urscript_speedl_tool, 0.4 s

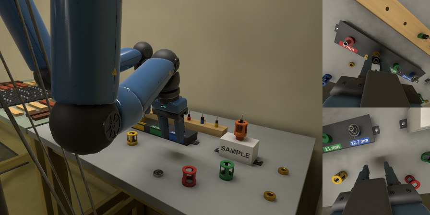R 35 286 638, 12 98 15, 78 0 -62, 46. L -69 277 856, 0 100 0, 96 0 -28, 26. Base. Camera 1203, 0 30 95, 100 0 0

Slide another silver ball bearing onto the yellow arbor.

speedl(in_tool([-0.203, 0.067, -0.004, 0.01, -0.30, -0.02]), a=5) # right
rq_move(131) # right
speedl(in_tool([0.000, 0.000, 0.000, 0.00, 0.00, 0.00]), a=5) # left
rq_move(255) # left
set_base([0.000, 0.000, 0.000])
